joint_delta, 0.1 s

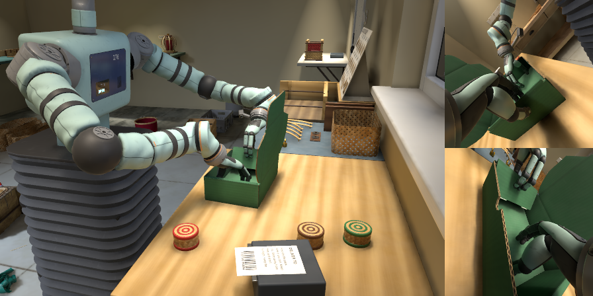R joints 59 43 -70 104 55 -61 58, 479 -48 815, 1 1 -100, 77 64 1, 51, tips 13 8 104, 18 71 105, 3 71 105. L joints 50 42 -41 82 126 -78 -45, 498 104 862, -1 -26 -97, 6 96 -26, 18, tips 12 -21 104, 18 -52 105, 3 -52 104. Torso joints 246. Base. Camera 702 -930 1279, -26 90 -35, 96 26 -2

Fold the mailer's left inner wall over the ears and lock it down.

R491497499494485511496485t499504500i501500500m501498500 L531504463512453496554482t501496499i500503499m500504499 B500500500
